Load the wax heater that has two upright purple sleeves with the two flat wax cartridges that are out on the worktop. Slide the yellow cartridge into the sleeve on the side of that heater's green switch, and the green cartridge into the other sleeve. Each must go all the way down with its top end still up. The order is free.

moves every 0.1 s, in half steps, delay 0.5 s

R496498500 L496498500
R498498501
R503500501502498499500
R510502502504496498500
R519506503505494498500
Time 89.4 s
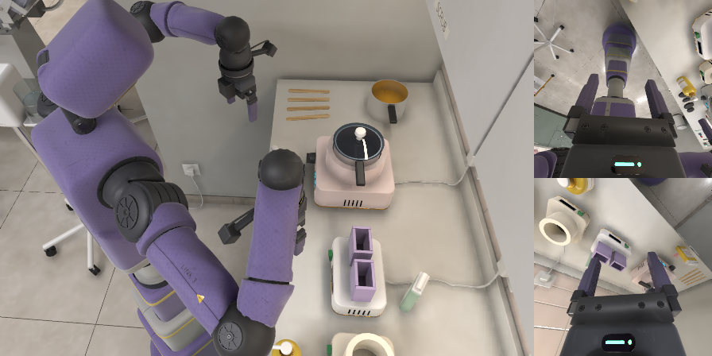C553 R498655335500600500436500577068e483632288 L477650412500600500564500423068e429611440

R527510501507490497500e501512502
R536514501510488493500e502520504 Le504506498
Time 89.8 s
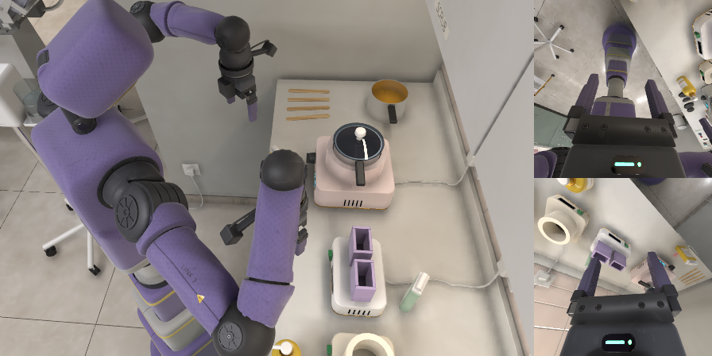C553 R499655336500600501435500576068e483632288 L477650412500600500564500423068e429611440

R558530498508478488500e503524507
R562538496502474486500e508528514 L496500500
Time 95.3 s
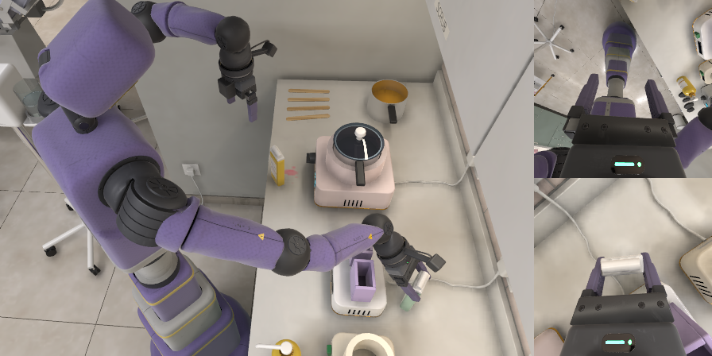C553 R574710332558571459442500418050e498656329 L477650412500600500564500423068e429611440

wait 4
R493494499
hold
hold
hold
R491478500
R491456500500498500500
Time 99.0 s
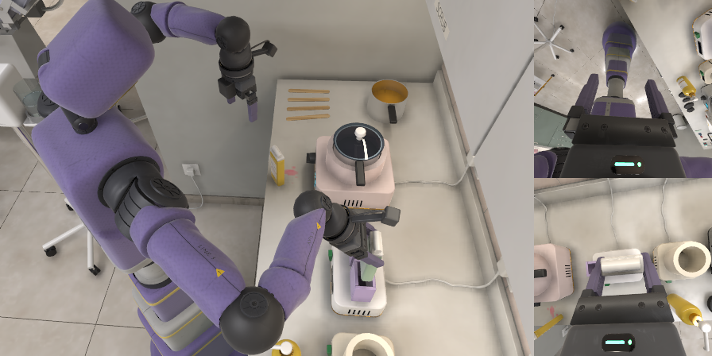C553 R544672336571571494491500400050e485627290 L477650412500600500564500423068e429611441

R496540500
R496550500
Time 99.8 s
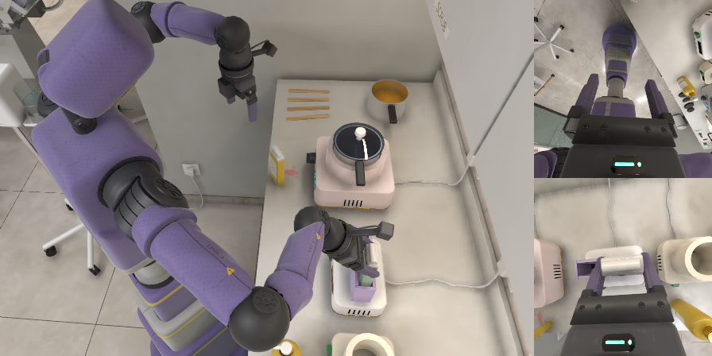C553 R544686337570571494492499400050e487631292 L477650412500600500564500423068e429611441

hold
hold
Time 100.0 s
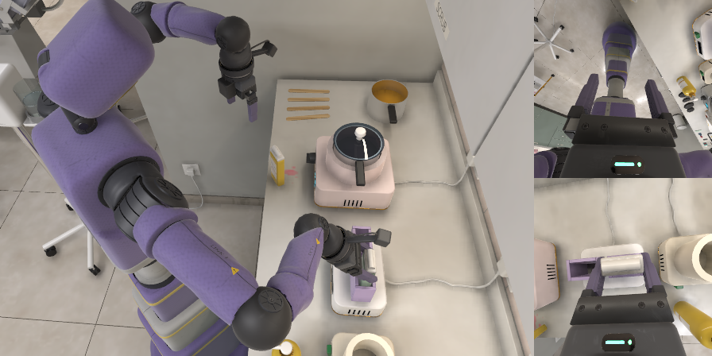C553 R544692336570571494492499400050e488634293 L477650412500600500564500423068e429611441

hold
hold
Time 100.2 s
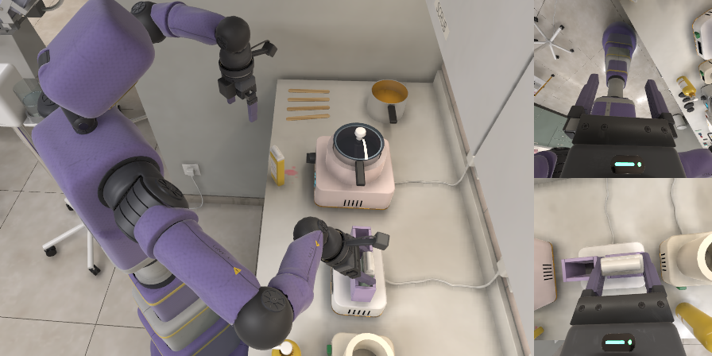C553 R544694337570571494492499400050e488636294 L477650412500600500564500423068e429611441

hold
R485484500 L483498516
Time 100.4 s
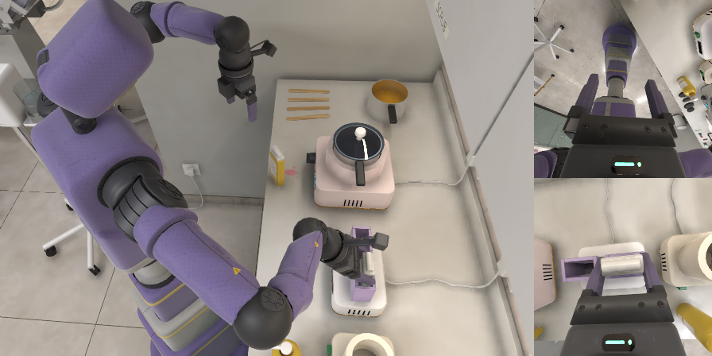C553 R544694336571571494492499400052e488636294 L477650412500600500564500423068e429611441

R474468501 L473500536
R464454503 L458500558
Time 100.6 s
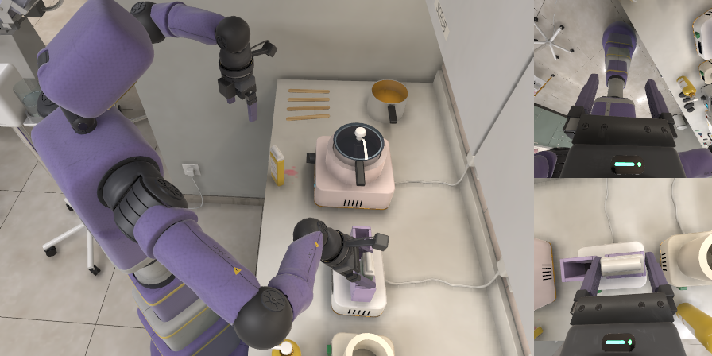C553 R544694337570571494492499400062e488636294 L477650412500600500564500423068e429611440

R456446509501502502494 L445498573
R444442527504508505500 L440498582
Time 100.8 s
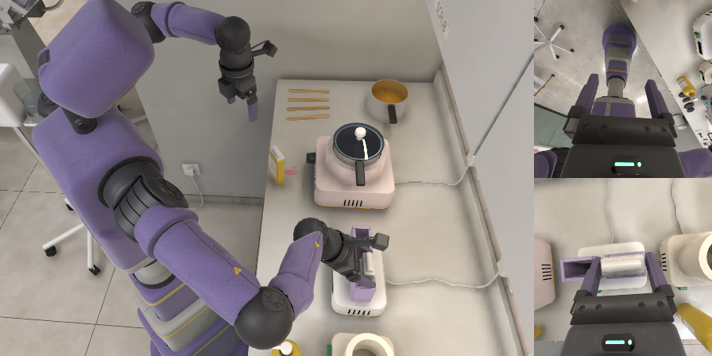C553 R544694337570571494492499400062e488636294 L477650412500600500564500423068e429611440

R438442548507516510500 L438500587e433510530
R442464576512524517500 L437500590e430510525
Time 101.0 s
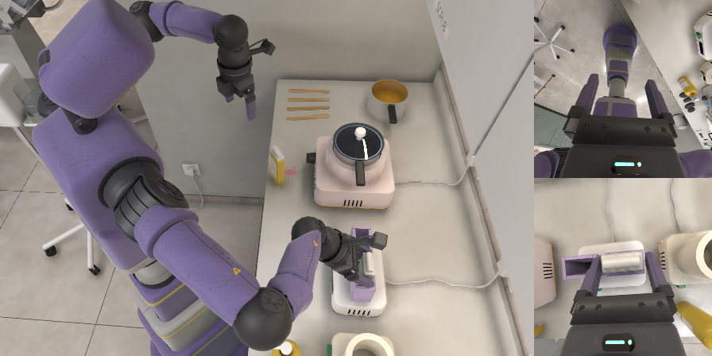C553 R542692337570571494492499400062e488635293 L476650415500600500564500423068e428612442

R449486602516532521500e561586602 L437498590e432510520
R452498614516538526500e559576631 L440498591e436510513
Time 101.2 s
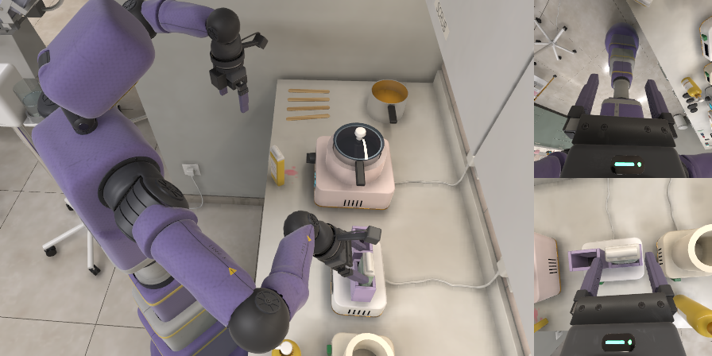C553 R538687337570571494492499400062e487632292 L471650422500600500564500423068e422613446

R450498617517540528500e548544641 L439500589
R449498615519540529500e534506634 L439500584
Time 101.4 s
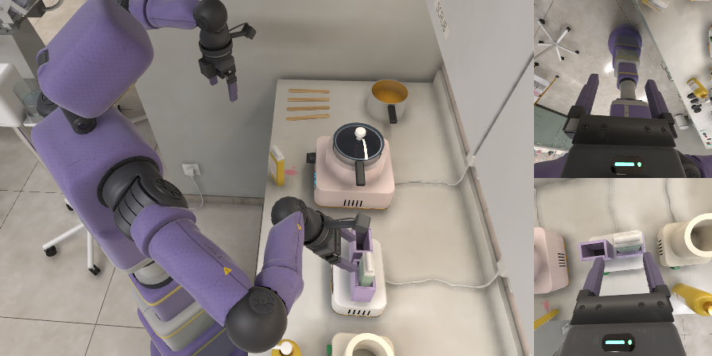C553 R532680341568573492488501401056e487630291 L464650431500600500564500423068e414614450

R449496615521542528500e522486622 L440498577
R448498613521544528500e510476614 L450498564
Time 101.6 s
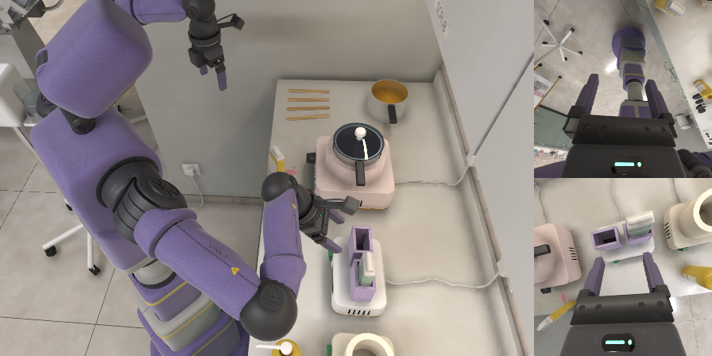C553 R526678350562578490477505403056e491636297 L457650441500600500564499423068e406615453

R450500613522544530500e499468606 L461498550
R452500614522540530500e491462596 L473498536
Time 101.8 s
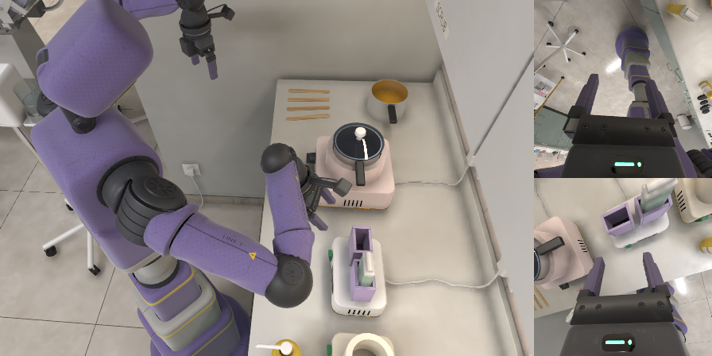C553 R521678363551585486462508408056e497645311 L451650451500600499564499423068e398616455

R455502615520538526500e480468592 L482498523
R457508609519536522500e468490594 L490498511
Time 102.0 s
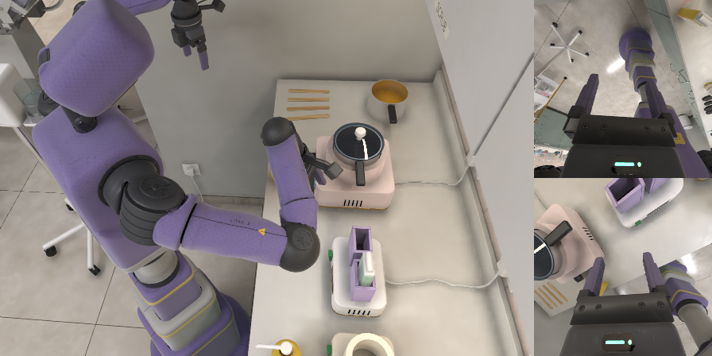C553 R516677377540591485447510416056e501646325 L445650461500600499564499423068e392618455

R459514599518530520500e460506582
R466524581515522515500e460508568
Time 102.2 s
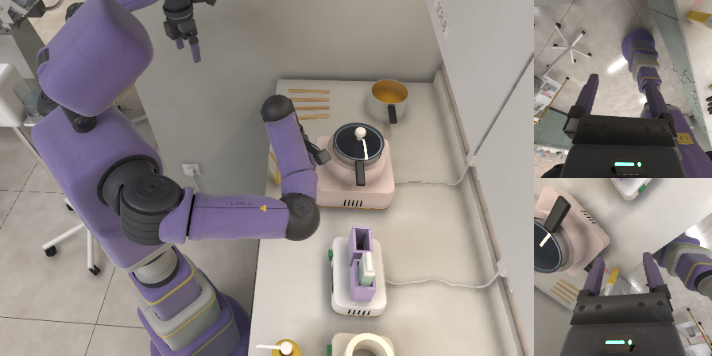C553 R510677390527595486432509427056e503644338 L440650468500600499564499423068e388619455

R477530561510514508500
R488532536
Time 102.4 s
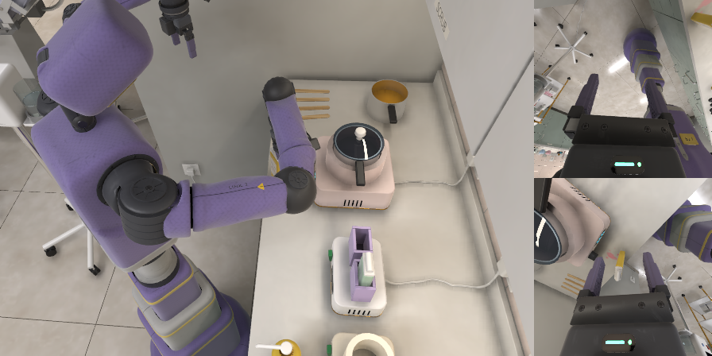C553 R505677403515598490421506439056e502639349 L437650472500600500564500423068e386619455

R493530514
R498518501504500500500
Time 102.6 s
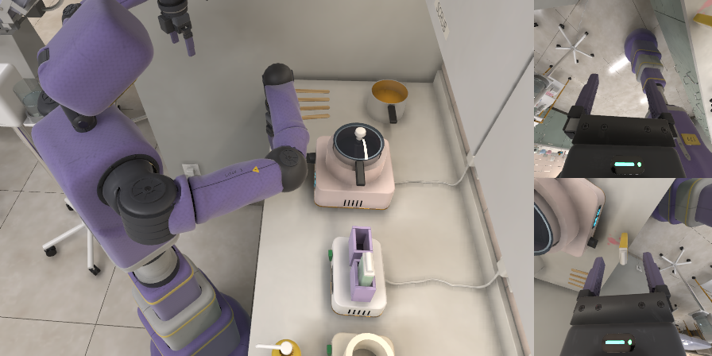C553 R500679415506600494413502450056e498638359 L437650473500600500564500423068e385619455

hold
R500500496
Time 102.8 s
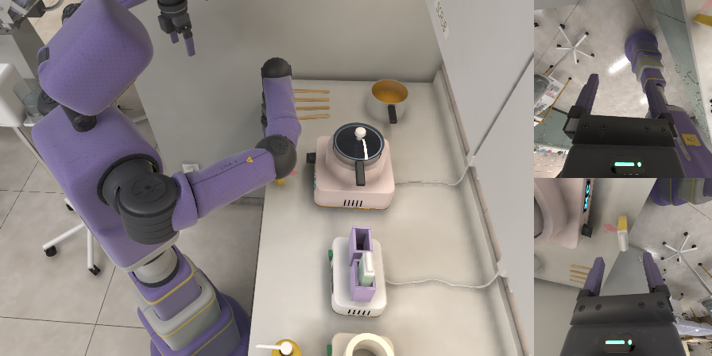C553 R497682424501600498410500457056e494638367 L437650473500600500564500423068e385619455

hold
hold
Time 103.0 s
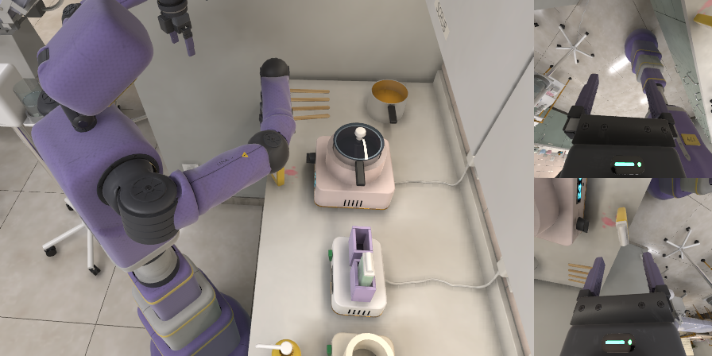C553 R496685428500600498409499458056e491639371 L437650473500600500564500423068e385619455

hold
hold
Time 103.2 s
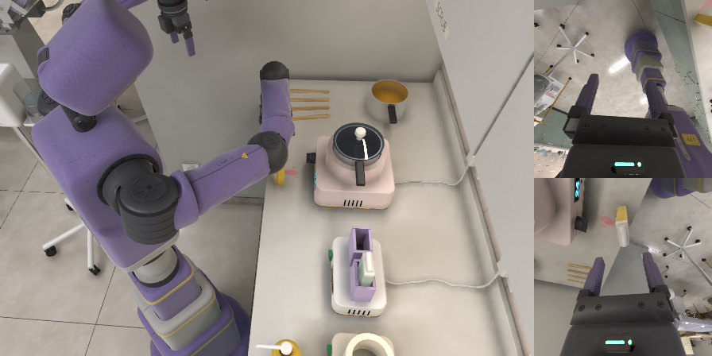C553 R496686428500600500409500458056e490641372 L437650473500600500564500423068e385619455

R499498492 L499498494
R500500489 L500496491
R500500491 L499496492
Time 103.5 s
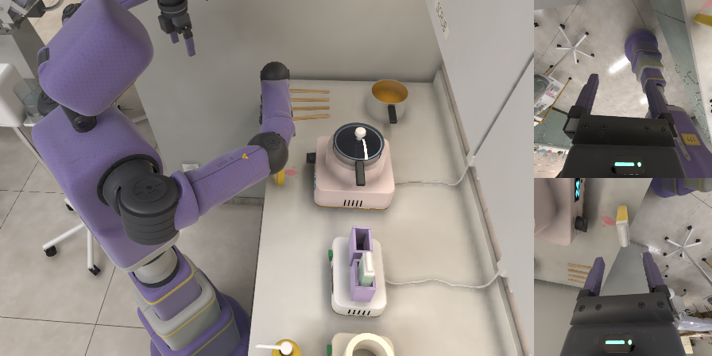C553 R496687428500600500409500458056e490641371 L437650473500600500564500423068e385619455

hold
hold
hold
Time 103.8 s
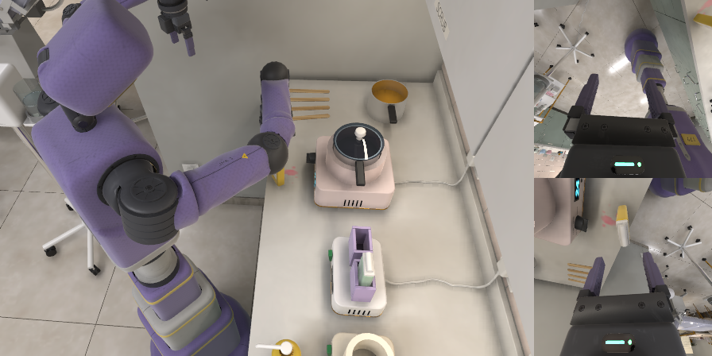C553 R496687428500600500409500458056e490641371 L437650473500600500564500423068e385619455

R498514495
R499534494
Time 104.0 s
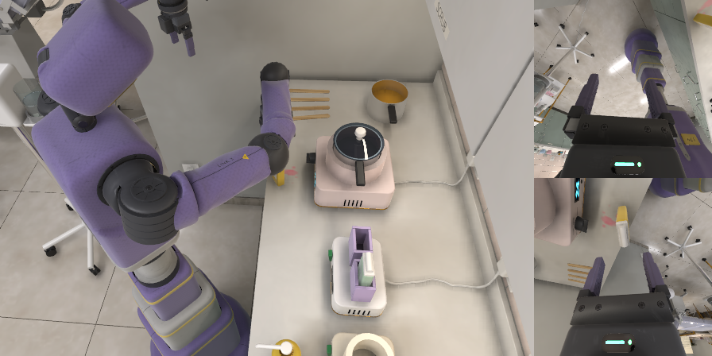C553 R496687428500600500409500458056e491641371 L437650473500600500564500423068e385619455

R499552494
R497564493
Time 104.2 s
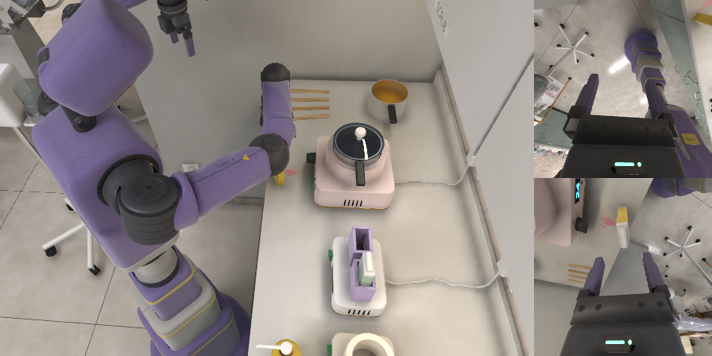C553 R496687427500600500409500458056e491641371 L437649473500600500564500423068e385619455

R497568493
R498566495
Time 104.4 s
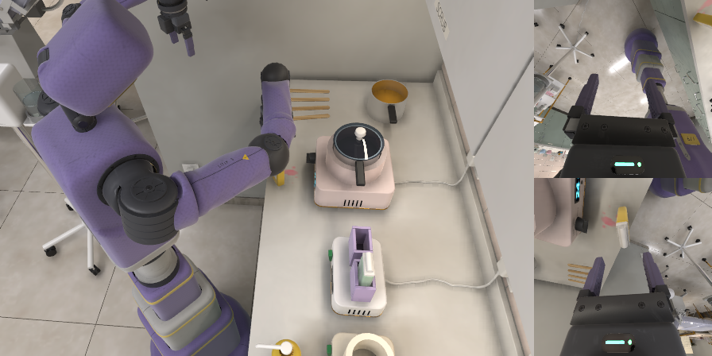C553 R496687428500600500409500458056e491641371 L437649473500600500564500423068e385619455

R499556494
R498544495
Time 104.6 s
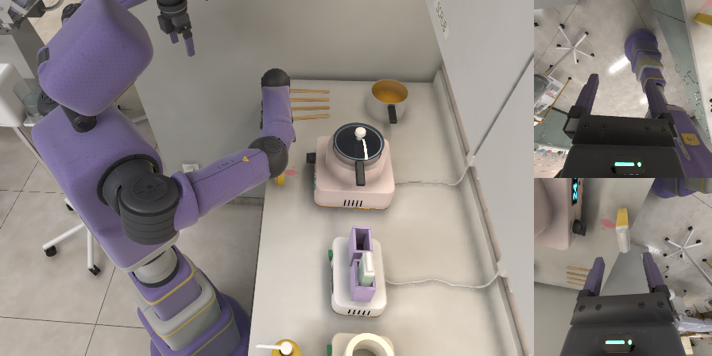C553 R496692427500600500409500458056e490643371 L437649473500600500564500423068e385619455

R499530494
R498520495
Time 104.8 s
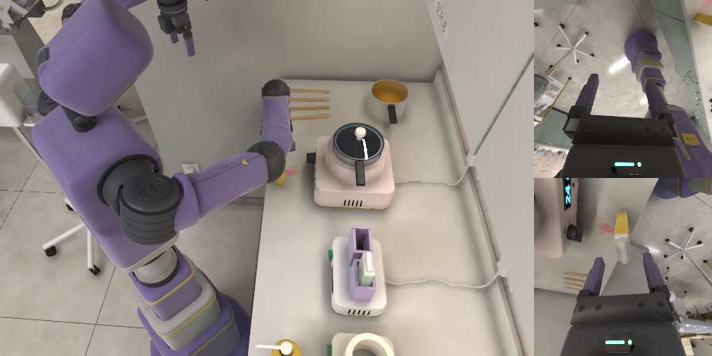C553 R496702427500600500409500458056e488648371 L437649473500600500564500423068e385619455

R498510495
hold
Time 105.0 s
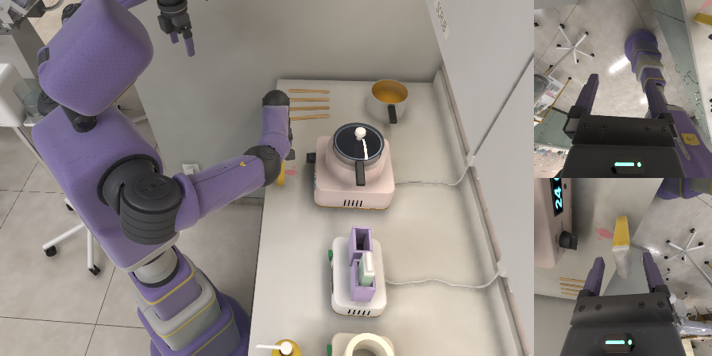C553 R496707427500600500409500458056e487650372 L437649473500600500564500423068e385619455

hold
R498496495500500500460
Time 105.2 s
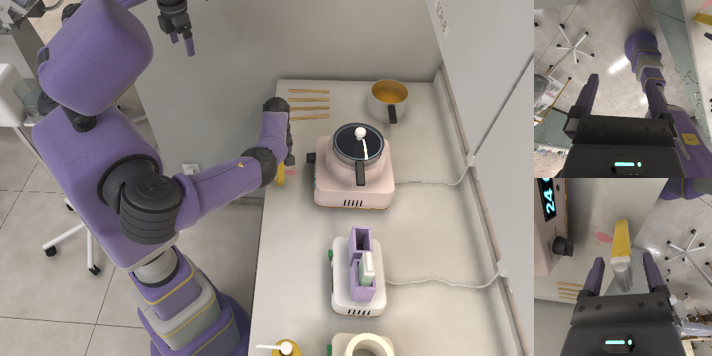C553 R496712427500600500409500458056e485652372 L437649473500600500564500423068e385619455

R499496494500500500460
R498496495500500500460
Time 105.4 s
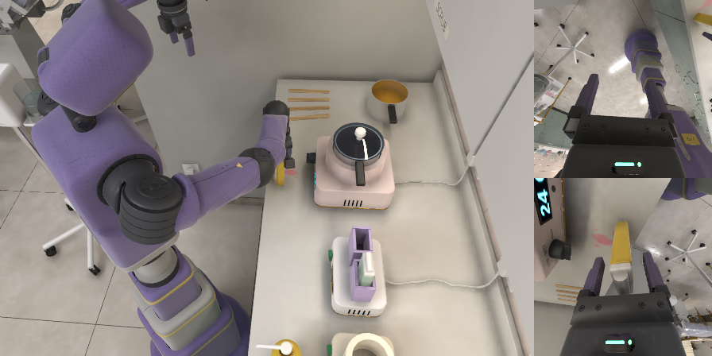C553 R496714427500600500409500458056e484653373 L437649473500600500564500423068e385619455

R498498495500500500460
R498498495500500500467
hold
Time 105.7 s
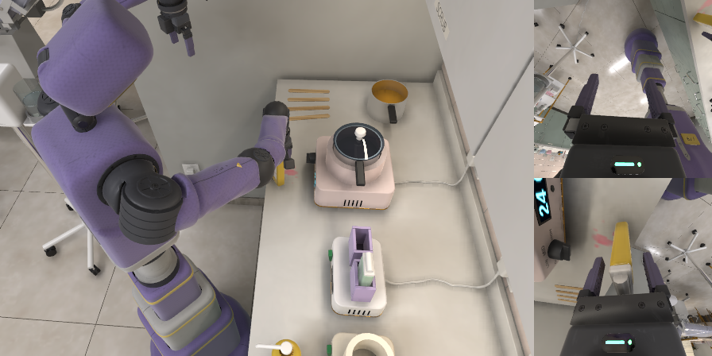C553 R496714427500600500409500458056e484653373 L437649473500600500564500423068e385619455

hold
hold
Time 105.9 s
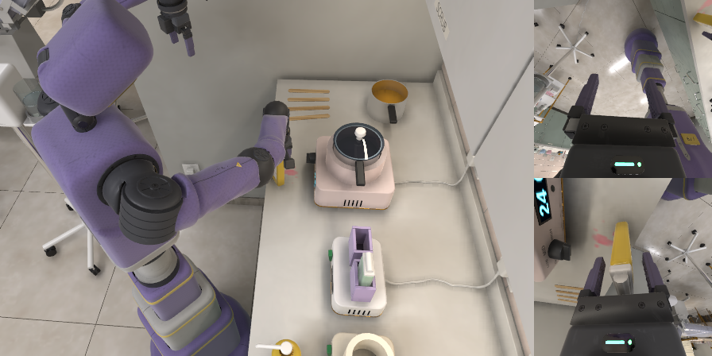C553 R496714427500600500409500458047e483653373 L437649473500600500564500423068e385619455

R499478492
R499456492
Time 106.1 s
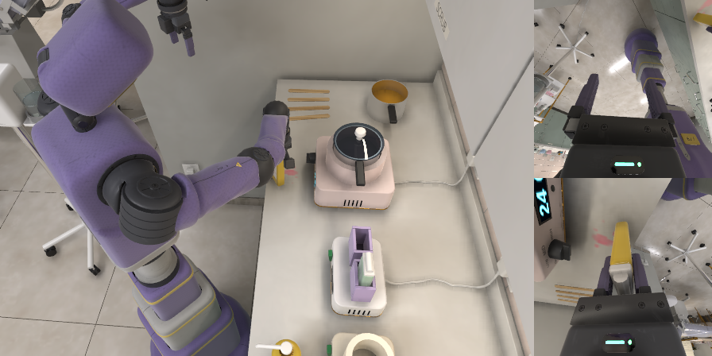C553 R496714427500600500409500458024e483653373 L437649473500600500564500423068e385619455

R501432488 L499498494
R506414480500504500500
R519406465500510500500e538460472
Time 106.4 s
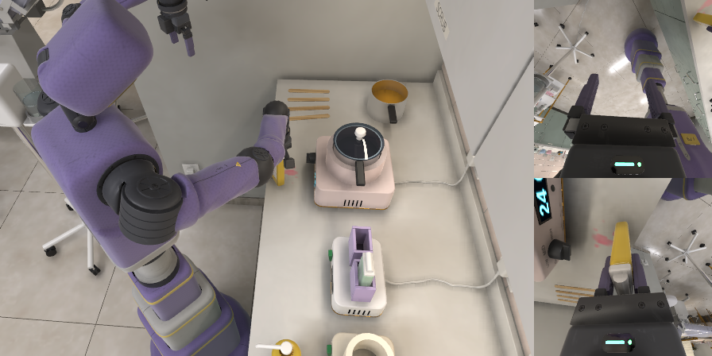C553 R496714427500600500409500458024e483653374 L437649473500600500564500423068e385619455

R531408451501514502500e541458460
R541422435501516502500e541466449
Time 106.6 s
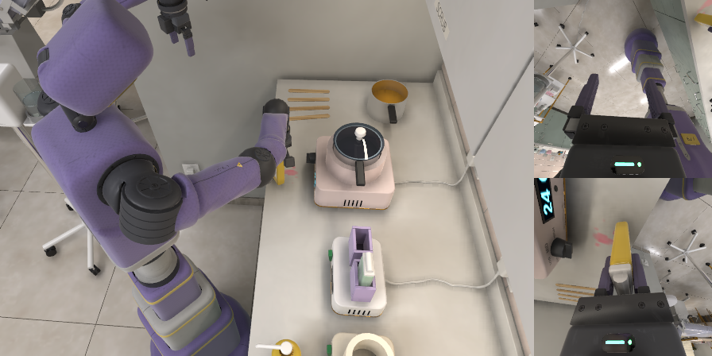C553 R496711427500600500409500458023e484653373 L437650473500600500564500423068e385619455

R548440421498518501500e535478441
R554456414498522501500e530482434
